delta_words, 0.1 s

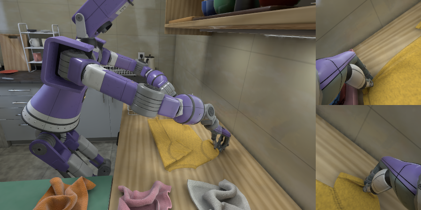R 306 511 736, 0 100 0, 98 0 19, 0, tips 15 39 125, 21 52 126, 5 50 126, -12 47 122. L 169 511 1010, 0 100 0, -98 0 -19, 0, tips 14 -40 125, 19 -53 126, 2 -49 126, -12 -47 122. Base. Camera 528, 1 38 92, 100 -4 0

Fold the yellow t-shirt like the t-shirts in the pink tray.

R left 1 up 1 tipaway 0t502525490i499486494m500493497r500500500 L tipaway 0t503476491i500515494m502508495 B500500500
